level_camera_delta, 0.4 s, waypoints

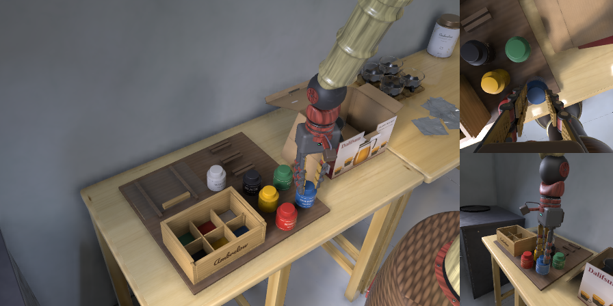R 210 788 761, 0 100 0, 98 0 20, 34. Camera 1640, 1 67 74, 100 -1 0

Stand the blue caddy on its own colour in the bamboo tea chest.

R454427469500518500496
